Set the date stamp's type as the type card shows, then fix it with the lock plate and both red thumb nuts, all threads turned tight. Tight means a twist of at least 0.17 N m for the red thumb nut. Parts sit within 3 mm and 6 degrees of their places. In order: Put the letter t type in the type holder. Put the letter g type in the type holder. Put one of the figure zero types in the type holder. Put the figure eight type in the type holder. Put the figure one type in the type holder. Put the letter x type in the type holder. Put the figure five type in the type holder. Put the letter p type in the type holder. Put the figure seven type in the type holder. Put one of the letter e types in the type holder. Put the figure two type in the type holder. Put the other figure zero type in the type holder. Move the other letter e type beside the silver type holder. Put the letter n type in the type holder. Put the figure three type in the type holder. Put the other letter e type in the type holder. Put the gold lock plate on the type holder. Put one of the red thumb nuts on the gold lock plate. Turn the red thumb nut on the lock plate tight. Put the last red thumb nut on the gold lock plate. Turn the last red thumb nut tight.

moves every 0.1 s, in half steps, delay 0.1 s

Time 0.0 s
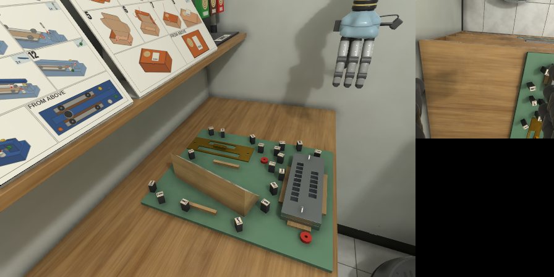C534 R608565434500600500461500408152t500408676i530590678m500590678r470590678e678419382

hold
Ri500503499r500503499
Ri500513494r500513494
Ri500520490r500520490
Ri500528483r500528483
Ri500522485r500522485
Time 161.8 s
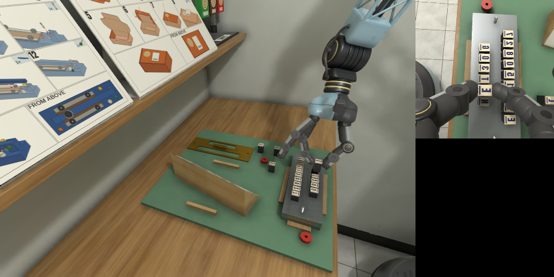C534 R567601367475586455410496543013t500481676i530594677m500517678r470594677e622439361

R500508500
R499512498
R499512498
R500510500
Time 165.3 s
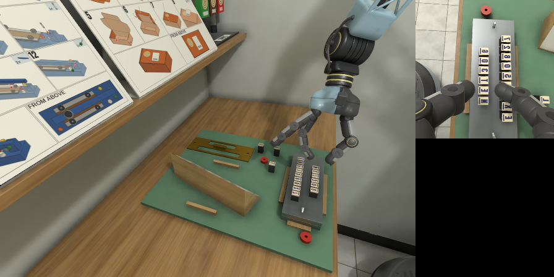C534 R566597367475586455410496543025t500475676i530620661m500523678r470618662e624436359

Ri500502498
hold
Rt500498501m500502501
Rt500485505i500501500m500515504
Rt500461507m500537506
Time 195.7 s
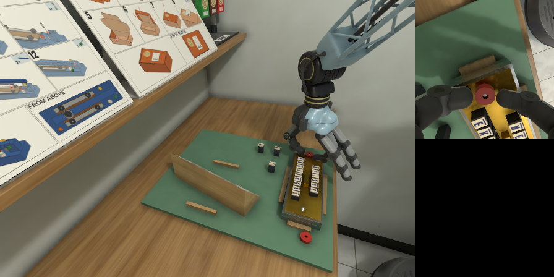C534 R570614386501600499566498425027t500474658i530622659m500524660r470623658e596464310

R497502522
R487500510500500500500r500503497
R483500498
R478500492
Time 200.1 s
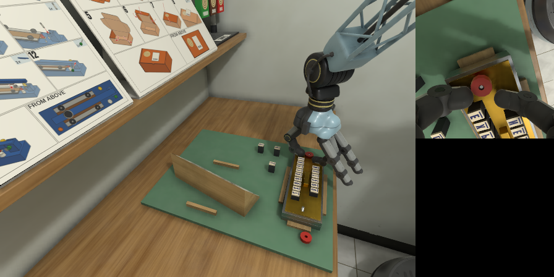C534 R568614382500600500566500425024t500473658i530624657m500521659r470623659e597463307

R527502515t500503499m500503501
R528502514m500502501
R524502512t500506498
R508502517t500507498
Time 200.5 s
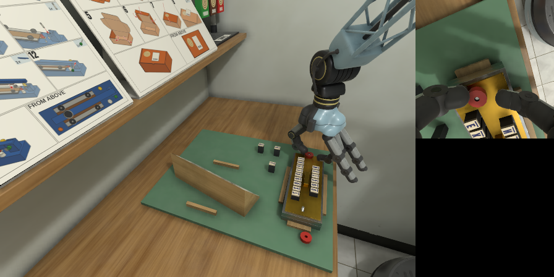C534 R573614385500600500566500425030t500470659i530624657m500523660r470623659e597461310

R481500528t500507498
R467500523t500505498
R469500506t500501500
R477500490t500498501
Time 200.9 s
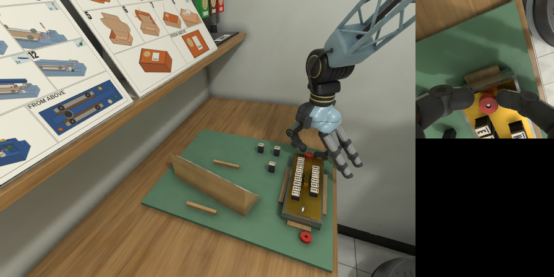C534 R570614389501600499566499425027t500476657i530624657m500526661r470623659e595464312

R475502484m500496499
R475502487m500494498
R476502488m500492498
R494500482m500491497
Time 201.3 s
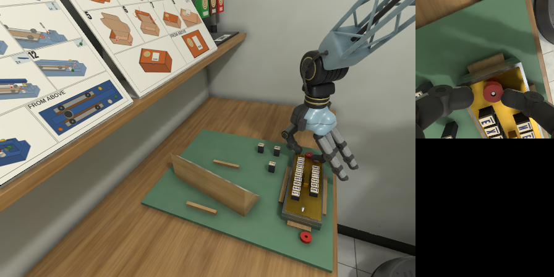C534 R565614386500600499566499425031t500475658i530624657m500529661r470623659e595465309

R522500473m500491497
R536498477
R532498495m500501501
R523502510m500503501
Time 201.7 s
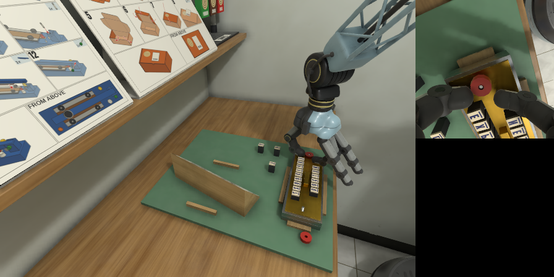C534 R568614382500600500566500425024t500473658i530624657m500520659r470623659e597463307

R525502516t500503498
R525502513t500505498m500502501
R526502510
R513502513t500507497
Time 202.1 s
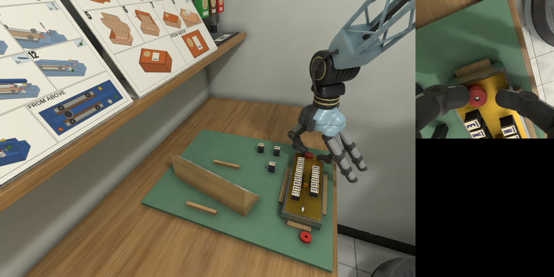C534 R572614385500600500566500425030t500470659i530624657m500523660r470623659e597461310

R494500515
R483500513t500506498
Rt500502500
Rt500499501
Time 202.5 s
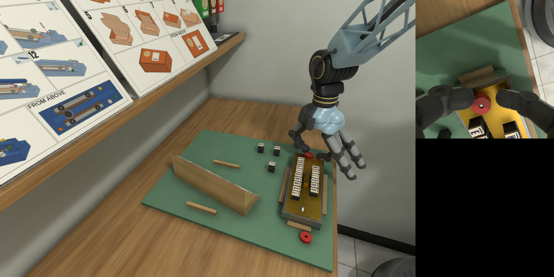C534 R572614388500600499566499425024t500476657i530624657m500523660r470623659e596462311

Rt500497501
hold
R495500504
R489500511
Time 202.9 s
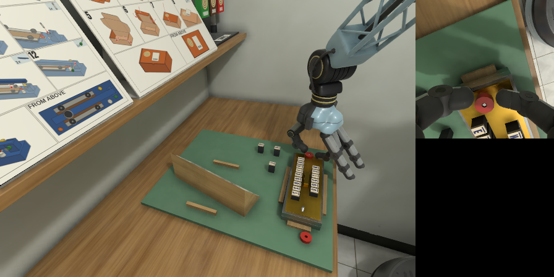C534 R571614388500600499566499425025t500475658i530624657m500523660r470623659e596463311

R483500511
R482500499
R478500492
R475502487m500495498
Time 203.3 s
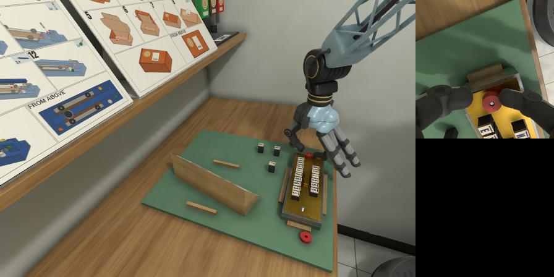C534 R569614389500600499566499425031t500474658i530624657m500529662r470623659e595464311

R475502487m500493497
R476500488m500491497
R494500482m500491497
R520500474m500492497
